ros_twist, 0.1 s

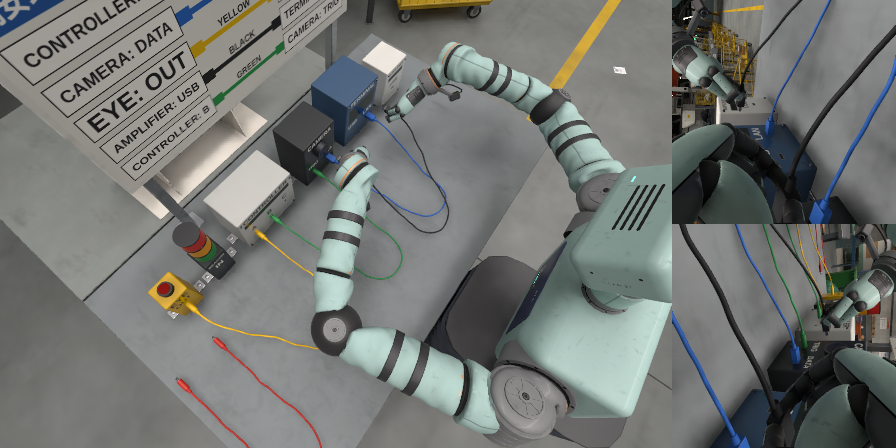R 632 -239 103, 57 0 -82, 0 100 0, 7, tips 15 25 91, 15 50 92, 6 38 53. L 632 -35 102, 58 0 -82, 0 100 0, 6, tips 15 -25 90, 15 -51 91, 6 -38 52. Base. Camera 380 359 821, 22 -32 -92, -79 -61 2

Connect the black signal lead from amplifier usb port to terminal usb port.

right_twist: {linear: {x: -0.005, y: -0.001, z: 0.003}, angular: {x: 0.00, y: 0.00, z: 0.00}}
right_gripper: {position: 0.000}
right_thumb: {thumb_x: 0.000, thumb_y: 0.000, thumb_z: 0.000}
right_index: {index_x: 0.000, index_y: 0.000, index_z: 0.000}
right_middle: {middle_x: 0.000, middle_y: 0.000, middle_z: 0.000}
left_twist: {linear: {x: -0.006, y: -0.001, z: 0.005}, angular: {x: 0.00, y: 0.00, z: 0.00}}
left_gripper: {position: 0.000}
left_thumb: {thumb_x: 0.000, thumb_y: 0.000, thumb_z: 0.000}
left_index: {index_x: 0.000, index_y: 0.000, index_z: 0.000}
left_middle: {middle_x: 0.000, middle_y: 0.000, middle_z: 0.000}
cmd_vel: {linear: {x: 0.000, y: -0.259}, angular: {z: 0.00}}
